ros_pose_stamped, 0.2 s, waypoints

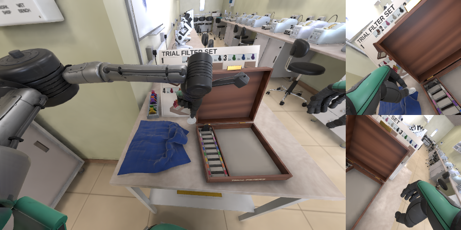R 519 -294 180, 1 0 -100, 97 25 1, 40, tips 15 19 124, 21 74 125, 4 74 125, -12 75 122, -28 77 109. L 508 66 131, -1 1 -100, -95 -32 0, 0, tips 15 -39 125, 16 -55 126, 7 -44 69, -10 -41 61, -22 -40 55. Base. Head 17 31. Camera 179 26 425, 70 25 -67, 28 -96 -6
right_pose: {position: {x: 0.5186, y: -0.2944, z: 0.1804}, orientation: {x: 0.614, y: 0.789, z: 0.005, w: 0.003}}
right_gripper: {position: 0.0402}
right_thumb: {thumb_x: 0.0152, thumb_y: 0.0191, thumb_z: 0.1241}
right_index: {index_x: 0.0210, index_y: 0.0741, index_z: 0.1252}
right_middle: {middle_x: 0.0041, middle_y: 0.0743, middle_z: 0.1251}
right_ring: {ring_x: -0.0124, ring_y: 0.0750, ring_z: 0.1217}
right_little: {little_x: -0.0276, little_y: 0.0769, little_z: 0.1094}
left_pose: {position: {x: 0.5081, y: 0.0659, z: 0.1310}, orientation: {x: -0.813, y: 0.583, z: 0.005, w: 0.002}}
left_gripper: {position: 0.0000}
left_thumb: {thumb_x: 0.0151, thumb_y: -0.0394, thumb_z: 0.1248}
left_index: {index_x: 0.0162, index_y: -0.0553, index_z: 0.1259}
left_middle: {middle_x: 0.0066, middle_y: -0.0439, middle_z: 0.0687}
left_ring: {ring_x: -0.0098, ring_y: -0.0412, ring_z: 0.0609}
left_little: {little_x: -0.0216, little_y: -0.0396, little_z: 0.0555}
base: {forward: 0.0000, left: 0.0000, turn_left: 0.000}
head: {pan: 0.294, tilt: 0.534}

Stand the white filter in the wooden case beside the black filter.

right_pose: {position: {x: 0.5188, y: -0.2944, z: 0.1801}, orientation: {x: 0.614, y: 0.789, z: 0.005, w: 0.003}}
right_gripper: {position: 0.0403}
right_thumb: {thumb_x: 0.0153, thumb_y: 0.0187, thumb_z: 0.1241}
right_index: {index_x: 0.0209, index_y: 0.0740, index_z: 0.1253}
right_middle: {middle_x: 0.0041, middle_y: 0.0745, middle_z: 0.1252}
right_ring: {ring_x: -0.0124, ring_y: 0.0748, ring_z: 0.1217}
right_little: {little_x: -0.0276, little_y: 0.0768, little_z: 0.1094}
left_pose: {position: {x: 0.5049, y: 0.0204, z: 0.1261}, orientation: {x: -0.808, y: 0.590, z: 0.005, w: -0.001}}
left_thumb: {thumb_x: 0.0160, thumb_y: -0.0443, thumb_z: 0.1235}
left_index: {index_x: 0.0171, index_y: -0.0498, index_z: 0.1241}
left_middle: {middle_x: 0.0066, middle_y: -0.0439, middle_z: 0.0689}
left_ring: {ring_x: -0.0099, ring_y: -0.0413, ring_z: 0.0601}
left_little: {little_x: -0.0213, little_y: -0.0396, little_z: 0.0556}
base: {forward: -0.0001, left: 0.0000, turn_left: 0.000}
head: {pan: 0.292, tilt: 0.535}
